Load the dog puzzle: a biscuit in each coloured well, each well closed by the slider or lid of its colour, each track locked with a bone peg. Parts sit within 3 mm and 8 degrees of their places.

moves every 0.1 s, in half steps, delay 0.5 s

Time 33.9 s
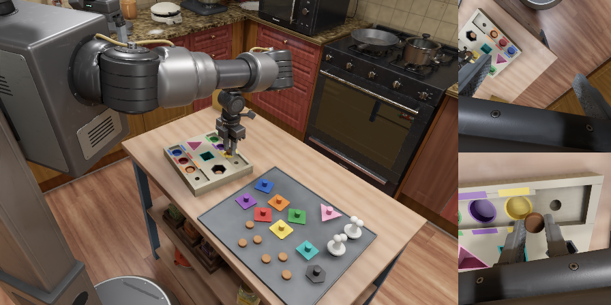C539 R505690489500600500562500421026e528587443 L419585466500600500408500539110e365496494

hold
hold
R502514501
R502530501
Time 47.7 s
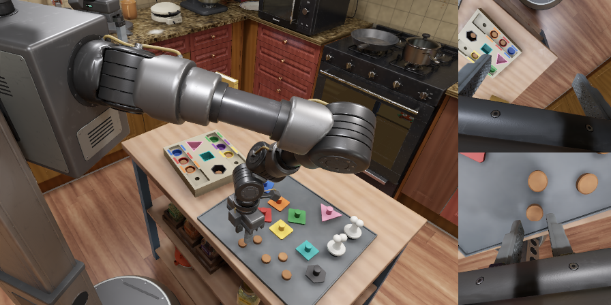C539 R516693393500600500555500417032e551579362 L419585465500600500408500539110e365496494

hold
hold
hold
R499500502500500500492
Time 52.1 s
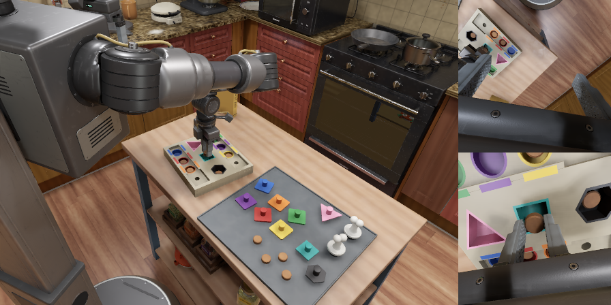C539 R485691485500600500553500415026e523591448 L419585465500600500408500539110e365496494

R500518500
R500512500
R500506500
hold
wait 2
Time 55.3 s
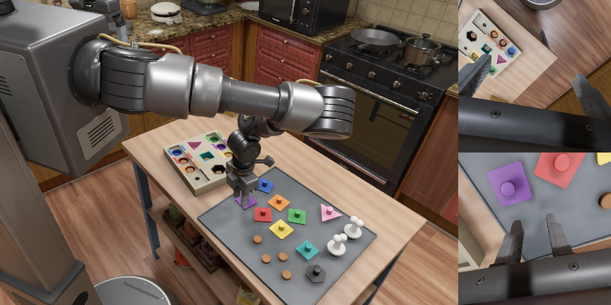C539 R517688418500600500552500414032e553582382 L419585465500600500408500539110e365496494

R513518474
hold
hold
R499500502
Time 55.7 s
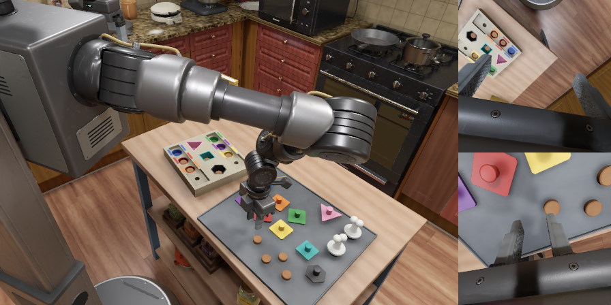C539 R525690399500600500551500414032e551577362 L419585465500600500408500539110e365496494

hold
R500504500
R498520499
R498536499
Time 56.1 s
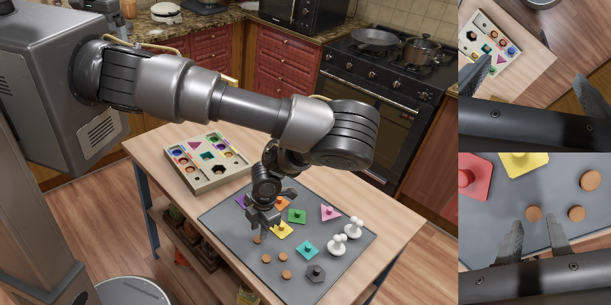C539 R527692396500600500551500414032e551576359 L419585465500600500408500539110e365496494

R498540499
R500534500e504516526
R500520500
hold
hold
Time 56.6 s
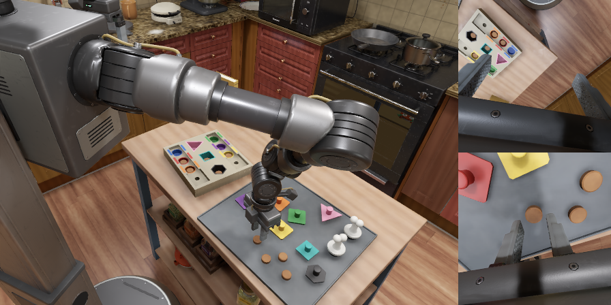C539 R527695395500600500551500414032e551578362 L419585465500600500408500539110e365496494

hold
R500500500500500500492
R500500500
hold
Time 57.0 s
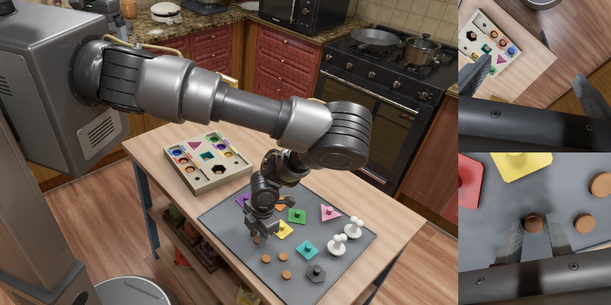C539 R527700396500600500551500414032e551581365 L420585465500600500408500539110e365496494

hold
hold
hold
hold
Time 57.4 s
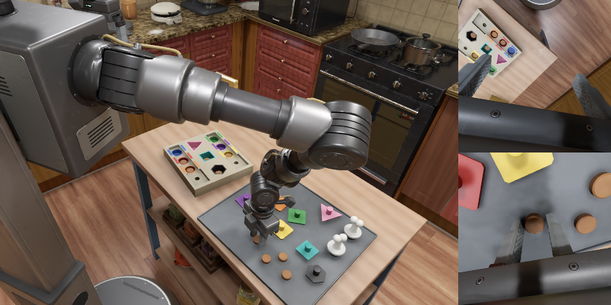C539 R527700396500600500551500414031e551581365 L419585465500600500408500539110e365496494

hold
R499482504
R496464514
R489450541
R482450568
R475460593
R474476605
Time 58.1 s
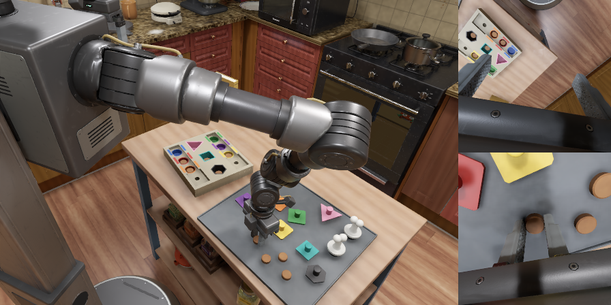C539 R527700396500600500551500414026e551580365 L419585465500600500408500539110e365496494

R473488609
R473496611
R471500610e491516618
R471500610e486512616
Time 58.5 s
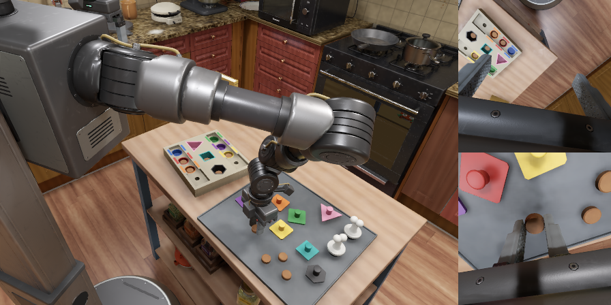C539 R524691405500600500551500414026e552579370 L419584465500600500408500539110e365496494

R469498610
R471498610
R470498612
R471500610500498500500
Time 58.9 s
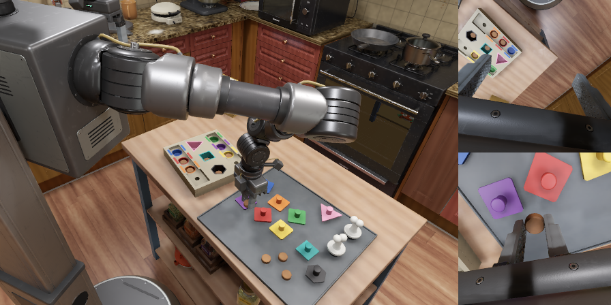C539 R519689426500600500551500414026e552583392 L420585465500600500408500539110e365496494

R471500608
R473500611
R473500609e449500590
R471500608
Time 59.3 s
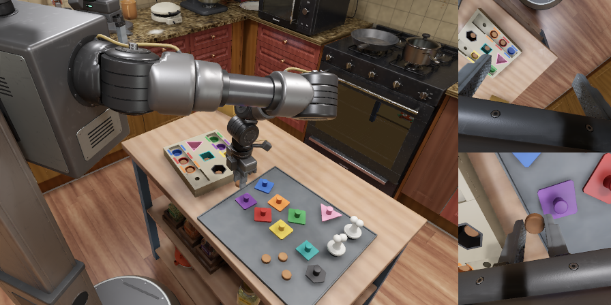C539 R513689448500600500551500414026e546586414 L419585465500600500408500539110e365496493

R471500610
R472502606
R474502597
R478506583
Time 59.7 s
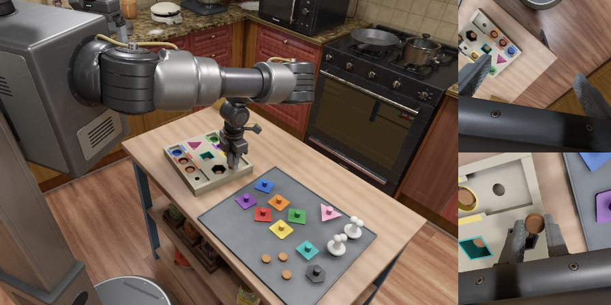C539 R507689470500600499552499415026e537587432 L419585465500600500408500539110e365496493

R486510560
R492512539
R495508517
hold
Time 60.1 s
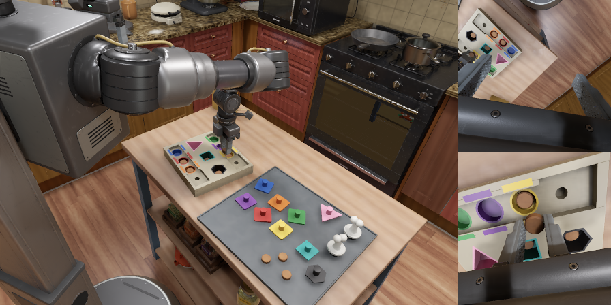C539 R501689492500600499552499415026e524588448 L419585465500600500408500539110e365496493

R500500500
hold
hold
R500514500
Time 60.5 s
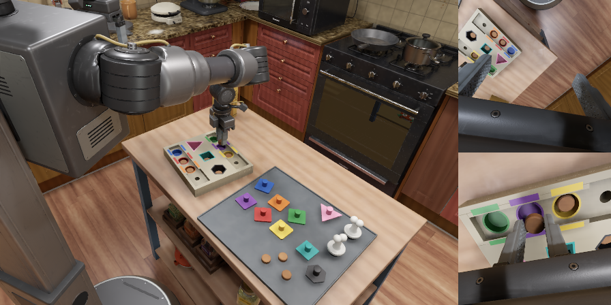C539 R498691503500600499552499415026e515590455 L419585465500600500408500539110e365496493

R500530500
R500534500
R500526500
R500514500
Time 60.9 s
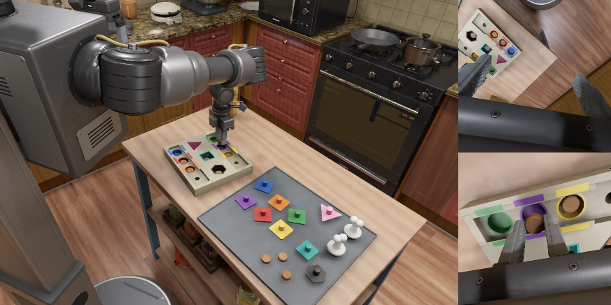C539 R498691503500600500552500415026e515590455 L419585465500600500408500539110e365497494

hold
R500500500
hold
hold
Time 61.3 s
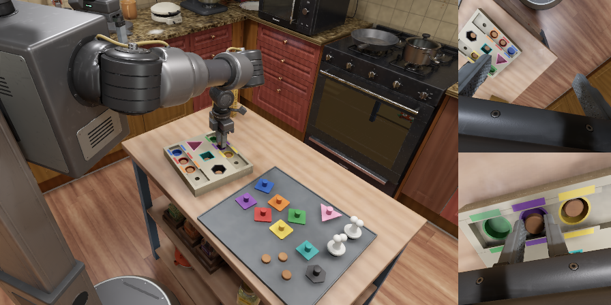C539 R498696503500600500552500415026e513594455 L419585465500600500408500539110e365496494

R500498500500500500506
hold
hold
hold
hold
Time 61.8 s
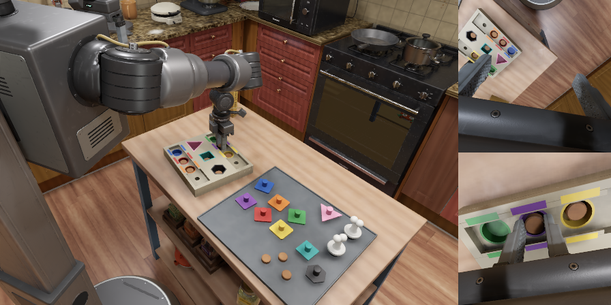C539 R498698503500600500552500415026e513594455 L419585465500600500408500539110e365497494

hold
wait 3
R500498500
R501486498
R501468498
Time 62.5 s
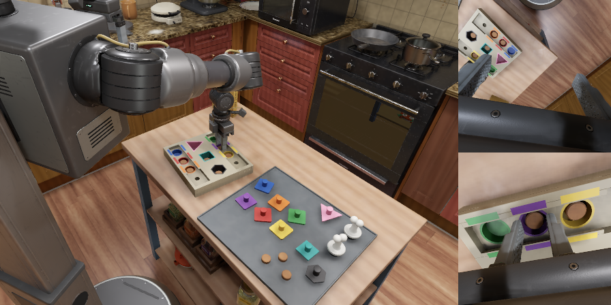C539 R498697503500600500552500415032e513594455 L419585465500600500408500539110e365497494

R506460479
R513466443
R524478409e577476436
R529490392
R531498382500498500500
R529500384
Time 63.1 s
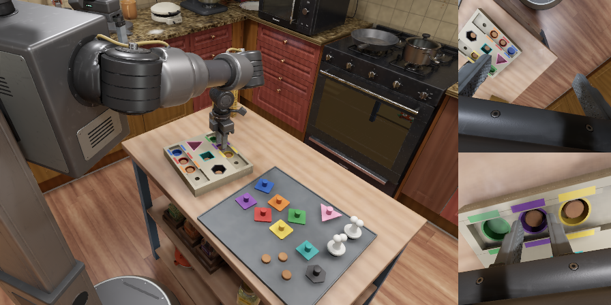C539 R498693503500600500552500415032e516591454 L419585465500600500408500539110e365496494

R529500384
R528500385
R529500384
R530500386
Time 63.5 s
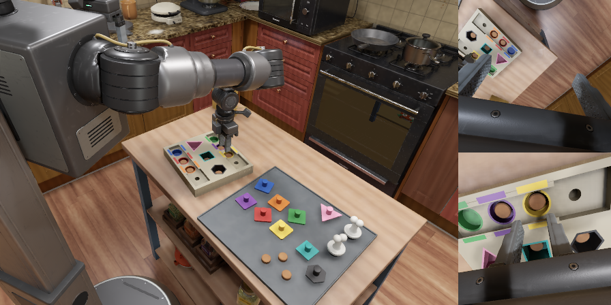C539 R503690485500600500552500415032e531588439 L419585465500600500408500539110e365496494

R530500386
R531500384e534486397
R529500384e528482396
R528500385
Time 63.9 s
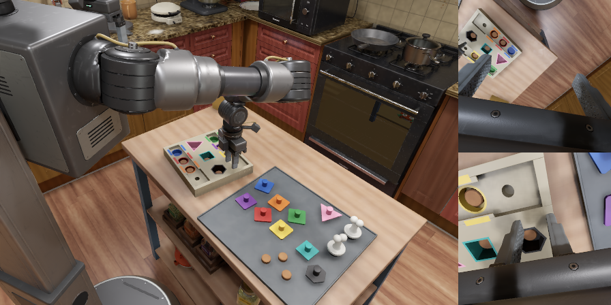C539 R509690462501600500553500415032e543587421 L419585465500600500408500539110e365496494

R528500385499498502500
R528500385
R530500386
R531500384
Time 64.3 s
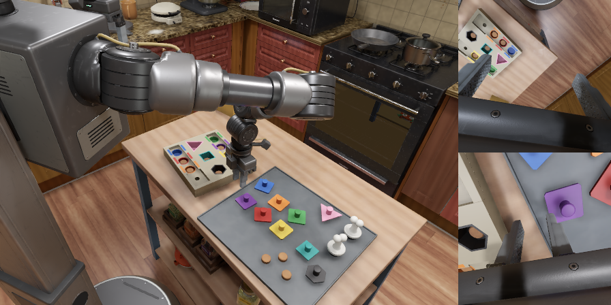C539 R516690439501600500553500415032e550584400 L420585465500600500408500539110e365496494

R529500384
R528500385
R526500393
R526500401
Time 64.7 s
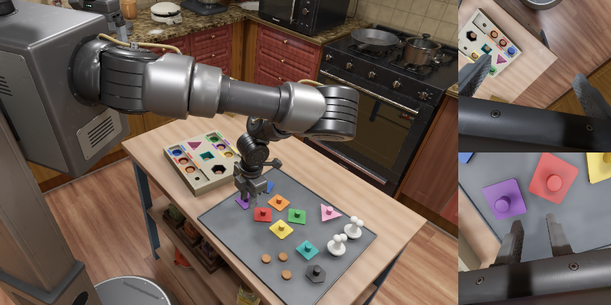C539 R522690417500600500554500416032e553580376 L419585465500600500408500539110e365496494

R521504423
R513514450
R507516475
hold
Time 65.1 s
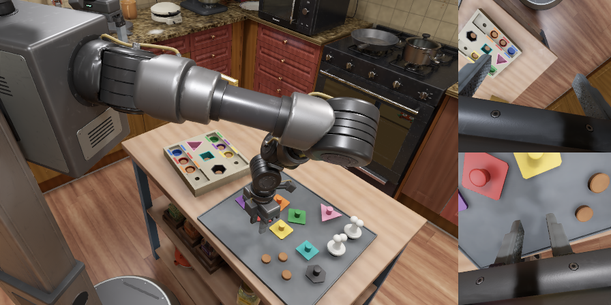C539 R528690394500600500554500416032e550573354 L419585465500600500408500539110e365496494

hold
hold
hold
R500520500
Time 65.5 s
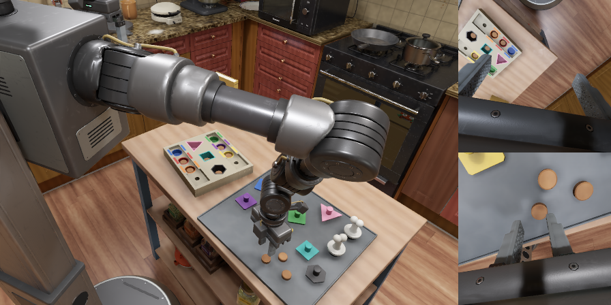C539 R532691380500600500554500416032e547570347 L419585465500600500408500539110e365496494

R500538500
R500544500
R500534500
R499520502
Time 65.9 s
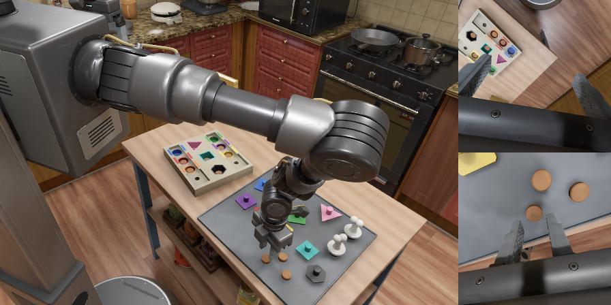C539 R532692380500600500554500416032e547570347 L419585465500600500408500539110e365496494

hold
hold
hold
hold
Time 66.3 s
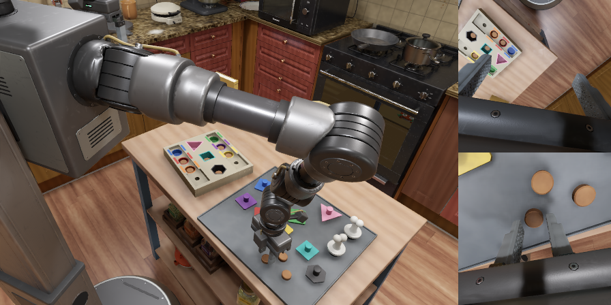C539 R532699380500600500554500416032e549575353 L419585465500600500408500539110e365496494

R500500500500500500492
hold
hold
hold
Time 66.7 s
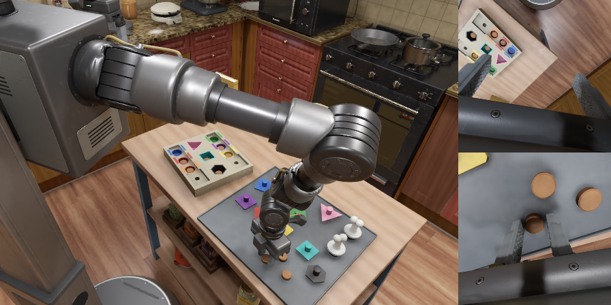C539 R532700380500600500554500416032e549575353 L419585465500600500408500539110e365496494

R500498500
hold
hold
hold
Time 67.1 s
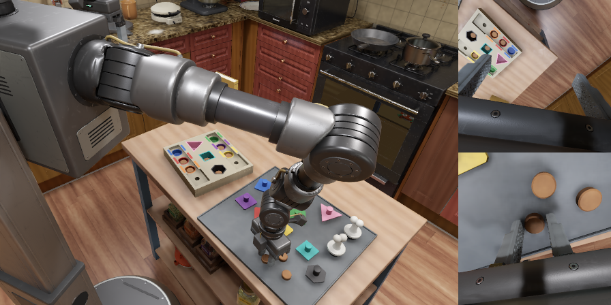C539 R532701380500600500554500416026e549575353 L420585465500600500408500539110e365496494

R497482503
R491464512
R476450535
R461448560
R447460581
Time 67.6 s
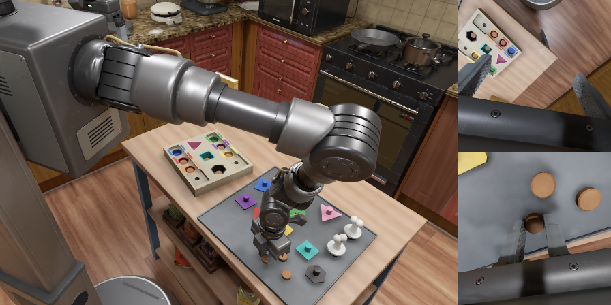C539 R532700380500600500554500416026e549575353 L419585465500600500408500539110e365496494

R440476592
R437490595
R437496597
R436498599e508546633
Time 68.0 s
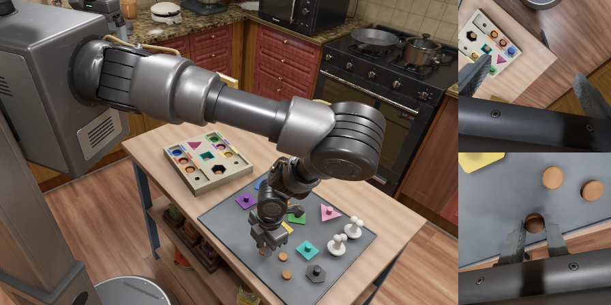C539 R528692386500600500554500416026e549573352 L419585465500600500408500539110e365496494

R435500597e499540643
R437500597
R435500597
R437500597
